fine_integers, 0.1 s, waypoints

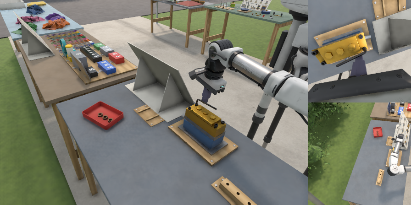R 541 -222 161, 0 -12 -99, -9 -99 12, 0. Base. Camera 1115 219 639, -48 -66 -58, -81 58 0
54146,-22194,16114,30188,-1367,97,0,0,0,0

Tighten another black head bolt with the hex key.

59057,-22371,16013,30272,-1374,48,29,-3,8,2
